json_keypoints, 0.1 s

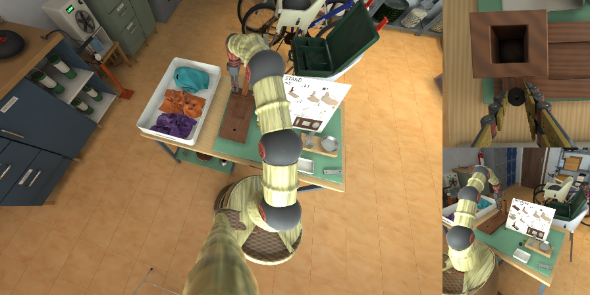R 772 169 906, -2 -13 -99, -99 16 0, 29. Base. Camera 37 200 1678, 35 3 -93, 9 -100 0
{"arm": {"points": [774.9, 185.2, 1025.1, 796.3, 165.2, 906.2, 748.3, 173.1, 906.2]}, "base": [0.0, 0.0, 0.000]}

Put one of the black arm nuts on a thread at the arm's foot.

{"arm": {"points": [776.6, 183.3, 1025.1, 784.0, 165.6, 906.2, 763.9, 168.9, 906.2]}}
